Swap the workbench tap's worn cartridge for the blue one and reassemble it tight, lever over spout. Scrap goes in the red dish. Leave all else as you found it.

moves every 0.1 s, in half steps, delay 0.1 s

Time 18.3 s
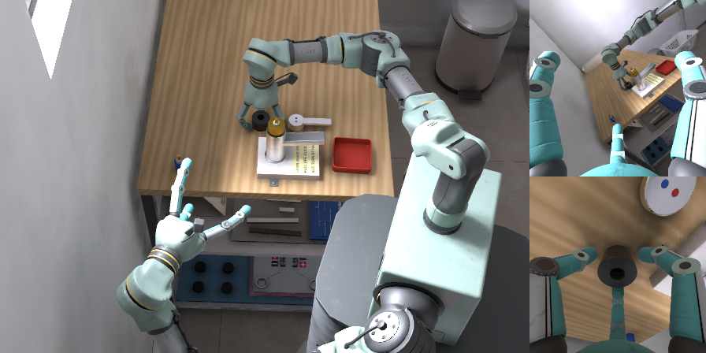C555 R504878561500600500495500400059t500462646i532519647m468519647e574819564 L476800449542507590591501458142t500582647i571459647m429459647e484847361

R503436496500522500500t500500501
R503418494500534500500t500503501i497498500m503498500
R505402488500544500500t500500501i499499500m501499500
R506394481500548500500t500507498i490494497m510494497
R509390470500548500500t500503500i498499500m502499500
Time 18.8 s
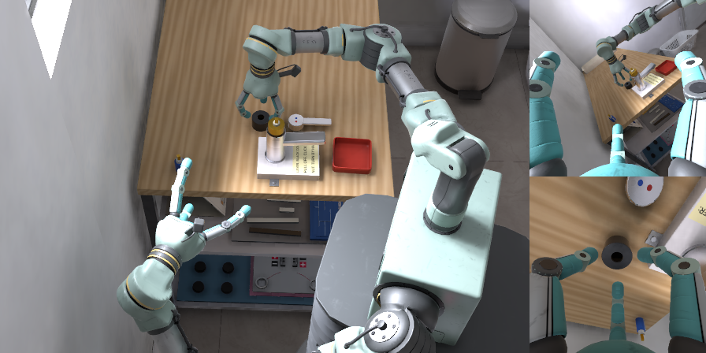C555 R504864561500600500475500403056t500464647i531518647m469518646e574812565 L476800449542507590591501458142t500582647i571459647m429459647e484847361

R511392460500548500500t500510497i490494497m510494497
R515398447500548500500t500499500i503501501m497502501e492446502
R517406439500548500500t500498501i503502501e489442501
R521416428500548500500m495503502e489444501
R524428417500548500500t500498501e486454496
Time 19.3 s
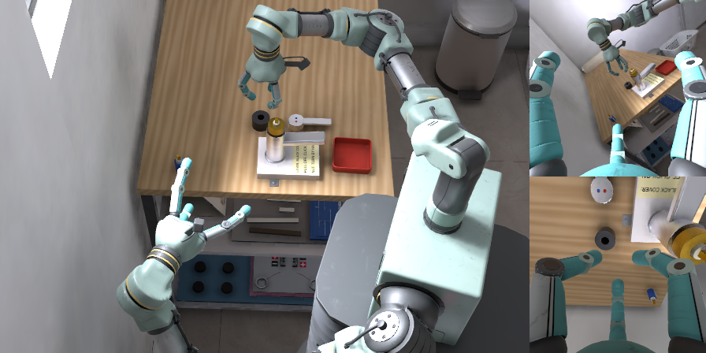C555 R506842551499600500443500418048t500467646i528516646m472516646e573801566 L476800449542507590591502458142t500582647i571459647m429459647e484847361

R526444412500548500500e484462495
R526462412497548499500
R522484425497548499500
R516504444498550501500e481508494
R510526468500550500500e490520498
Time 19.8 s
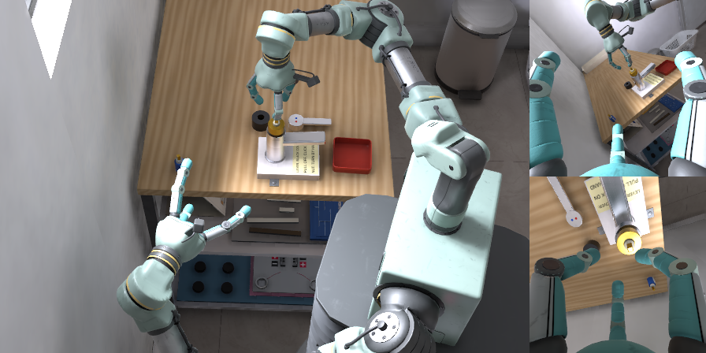C555 R511833534500600500418500443051t500466647i529517646m471517647e570798565 L476800449542507590591501458142t500582647i571459647m429459647e484847361

R505540484498550501500e496528497
R503550494498548501500
R503550496498546501500
R502544499500538500500
R501532497500526500500t500505500i497498500m504498500
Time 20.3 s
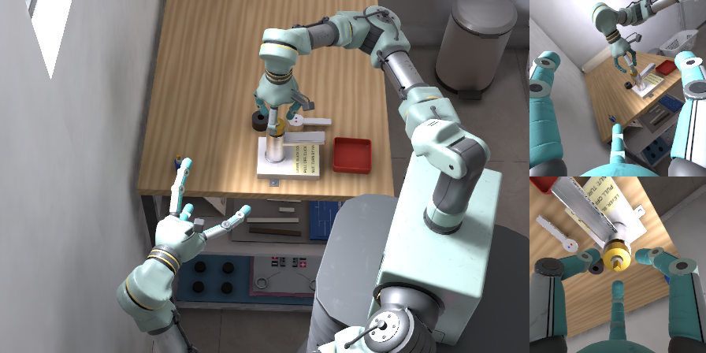C555 R512843532500600500403500475051t500466647i529517646m471517647e570804565 L476800449542507590591501458142t500582647i571459647m429459647e484847361

R501520497500514500500i496498500m504497500
R501510497t500506500i496498500m504497500
Rt500506500i496498500m505497500
R502500499t500501500i496498500m505498500
Ri496497500m505498500
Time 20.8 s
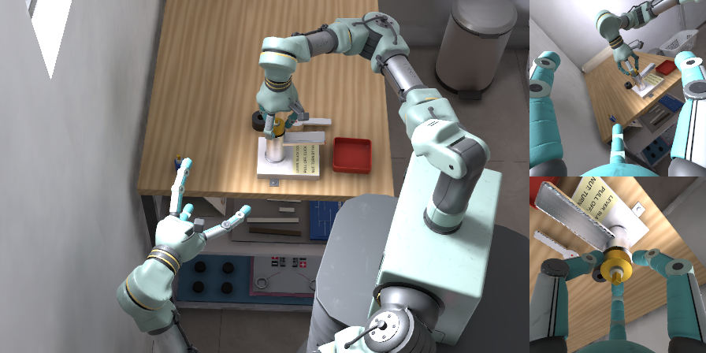C555 R512847532500600500401500484039t500472647i524514646m477513647e571806565 L476800449542507590591501458142t500582647i571459647m429459647e484847361

Ri496497500m502499500
Rt500506498i495497498m506496498
Rt500516494i484491492m517490491
R504498498500496500500t500522491i477487487m524486486
R504498498500486500500
R501496497500472500500
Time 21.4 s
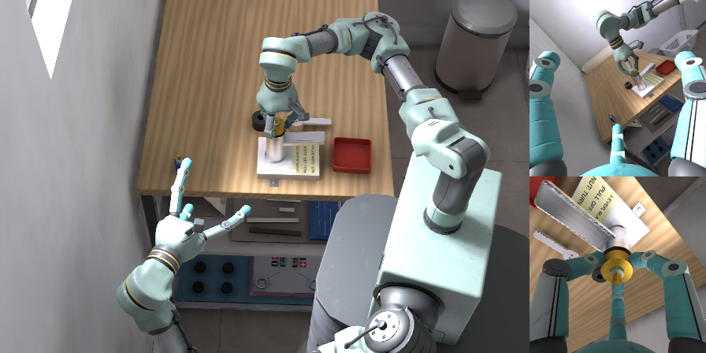C555 R512847532500600500402500481033t500474646i521513646m480512646e571807565 L476800449542507590591501458142t500582647i571459647m429459647e484847361

R501496497500460500500
R501496497501444502500i479485488
R501496497501424502500
R501496497502400499500t500520491i478485487m525486486
R502496499502380499500t500521490i477484486m525486485
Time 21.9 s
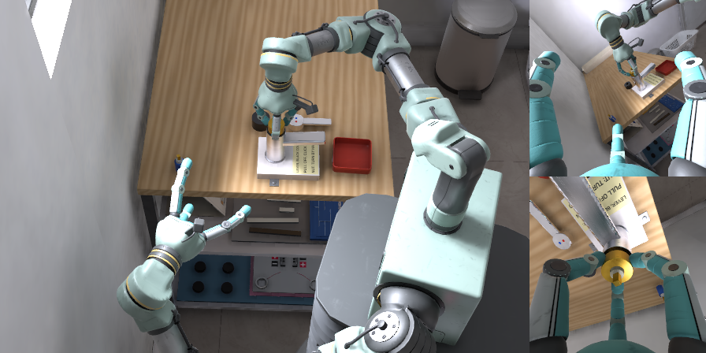C555 R512847532500600500420500440033t500474646i520513646m479512646e571804565 L476800449542507590591501458142t500582647i571459647m429459647e484847361

R502496499502368499500
R502496499500360500500m525486485
R502496499500358500500t500522490i475483485m527485484
R502496499500358500500t500523489i474482483m528484482
R502496499502358499500t500524488i472481482m529483481
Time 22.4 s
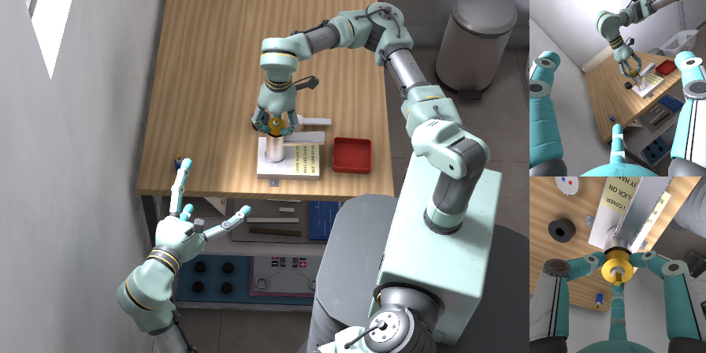C555 R512847532500600499507499400033t500475646i520513646m480512646e572799566 L476800449542507590591501458142t500582647i571459647m429459647e484847361

R500496500502358499500t500526487i471480480m531482479
R500496500502356499500
R500496500500356500500
R500496500500356500500
R500496500500358500500
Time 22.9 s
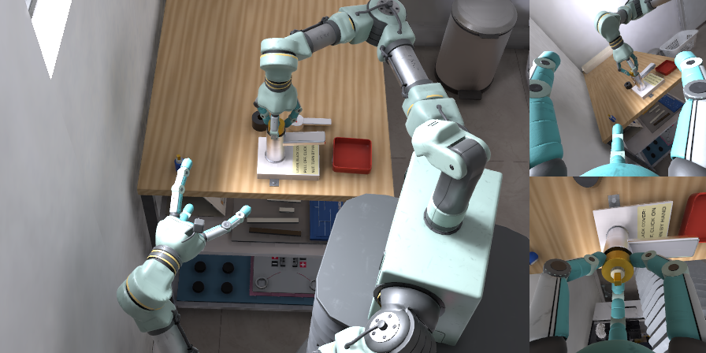C555 R512847532501600499590499456033t500475646i520513646m480512646e573795566 L476800449542507590591501458142t500582647i571459647m429459647e484847361

R499496498501358502500
R499496498501358502500
R499496498501356502500
R499496498502356499500
R499496498502356499500
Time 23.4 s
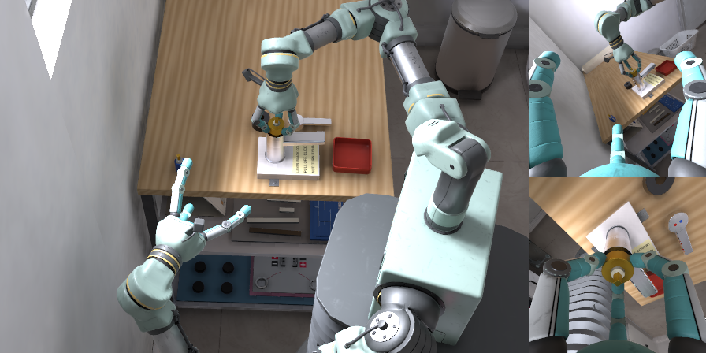C555 R512847532500600500584500555032t500475646i520513646m480512646e573791566 L476800449542507590591501458142t500582647i571459647m429459647e484847361

R499496498502358499500
R499496498500358500500
R499496498500358500500
R499496498500356500500
R501496497501356502500
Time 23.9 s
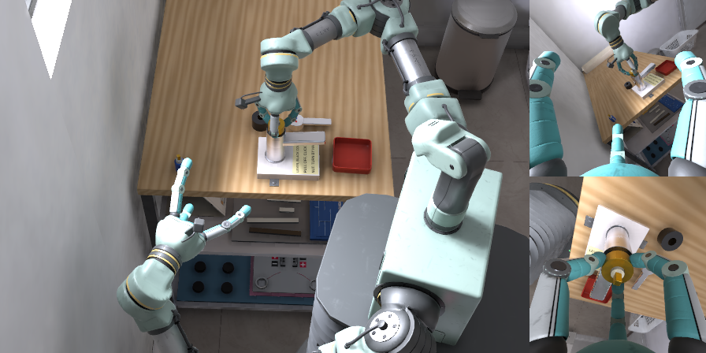C555 R512847532501600500495500600032t500475646i520513646m480512646e574787565 L476800449542507590591501458142t500582647i571459647m429459647e484847361

R501496497500356500500
R501496497502356499500
R500496496502370499500t500513495i484488492m517490492
R501496497500392500500t500501500i499500500m500500501
R501496497500426500500t500499500i501501500m499501500
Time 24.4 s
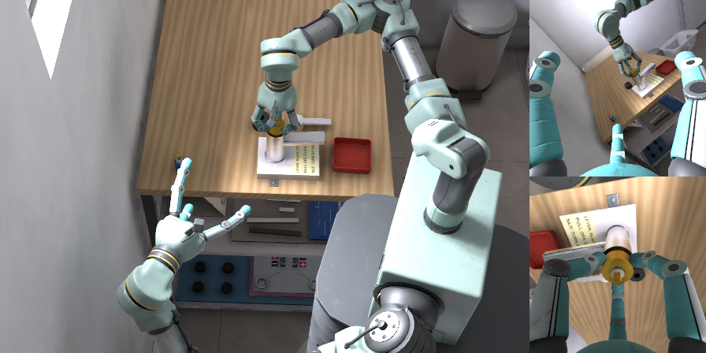C555 R512847532500600500415500552034t500474647i520514646m479512647e574784565 L476800449542507590591501458142t500582647i571459647m429459647e484847361

R501498497500464500500t500498500i502501500m498501500
R501498497500500500500t500497499i503501499m498502499
R501498497500530500500t500495500i505501500m495503500
R502496499500562500500
R502496499500596500500t500498500i504501501m497502500e496506500
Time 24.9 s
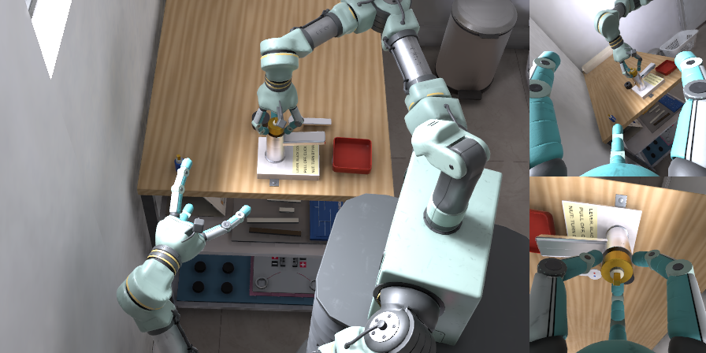C555 R512847532500600500414500551045t500468646i525516646m474515647e574784565 L476800449542507590591501458142t500582647i571459647m429459647e484847361

R502498499501622502500
R503498496501636502500
R503498496500640500500i501500500
R501496497498642501500
R502498499498642501500
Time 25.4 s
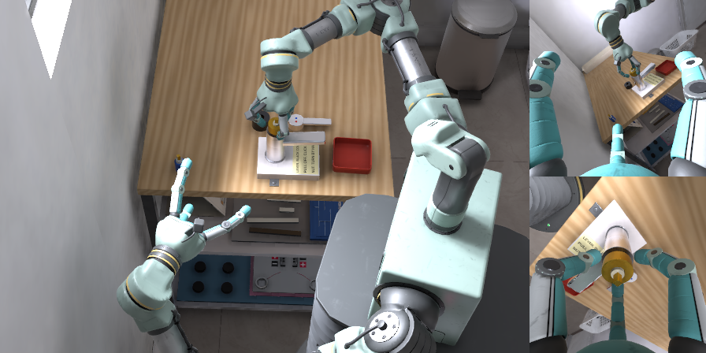C555 R512847532501600500492500600048t500468646i528516647m472516647e574787565 L476800449542507590591501458142t500582647i571459647m429459647e484847361

R502496499501642502500
R504498498500642500500
R501496497501642502500
R501498497498642501500
R501498497501640502500e493512499
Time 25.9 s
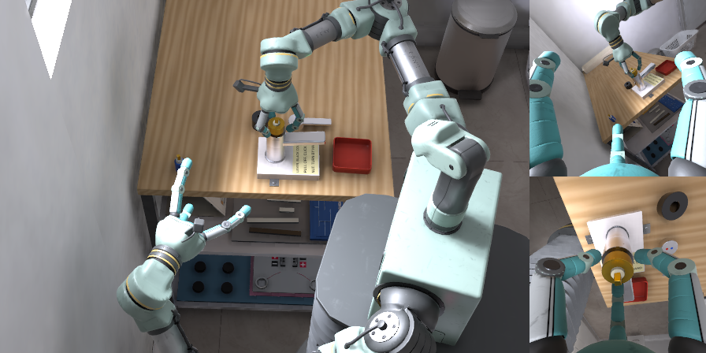C555 R512847532500600500582500558048t500468646i528516647m472516647e573791565 L476800449542507590591501458142t500582647i571459647m429459647e484847361

R502498499500640500500
R501496497500642500500
R501496497499642503500
R503498496499642503500
R504498498500642500500
